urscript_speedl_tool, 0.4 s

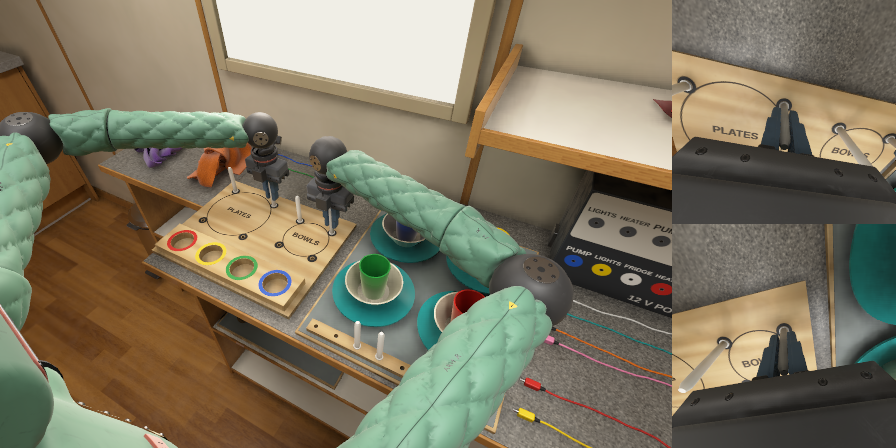R -32 709 749, 0 100 0, 87 0 -49, 11. L -205 708 868, 0 100 0, 87 0 -49, 11. Base. Camera 765, -2 69 72, 100 3 0

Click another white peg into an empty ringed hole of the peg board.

speedl(in_tool([-0.001, 0.000, 0.003, 0.00, -0.01, 0.00]), a=5) # right
rq_move(195) # right
speedl(in_tool([-0.001, 0.000, 0.002, 0.00, -0.01, 0.00]), a=5) # left
rq_move(195) # left
set_base([0.000, 0.000, 0.000])
